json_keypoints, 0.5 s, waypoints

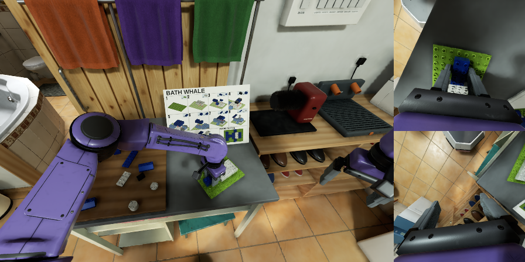R 350 -376 237, 0 0 -100, 50 86 0, 94. L 473 -30 25, 0 0 -100, 78 63 0, 41. Base. Camera 132 6 639, 71 5 -70, 7 -100 0
{"right": {"points": [350.7, -376.2, 357.2, 321.8, -425.6, 237.3, 379.0, -327.0, 237.1]}, "left": {"points": [473.3, -29.9, 145.3, 496.9, -11.1, 25.3, 449.7, -49.0, 25.3]}, "base": [0.0, 0.0, 0.000]}

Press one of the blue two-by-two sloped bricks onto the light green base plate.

{"right": {"points": [350.7, -376.0, 357.1, 321.8, -425.4, 237.2, 379.0, -326.8, 237.0]}, "left": {"points": [474.2, -28.0, 163.8, 497.0, -9.2, 43.7, 449.8, -47.0, 44.0]}}
